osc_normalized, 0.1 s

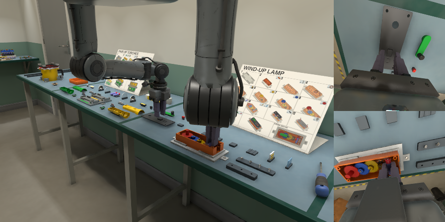R 312 -83 850, 0 0 -100, -1 -100 0, 13. L 388 270 845, 0 0 -100, 100 0 0, 28. Base. Camera -362 -514 1245, 67 66 -34, 70 -71 0

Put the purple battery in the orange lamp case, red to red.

[0.000, 0.000, -0.010, 0.000, 0.000, 0.000, 0.99, 0.000, 0.000, 0.000, 0.000, 0.000, 0.000, 0.40, 0.000, 0.000, 0.000]
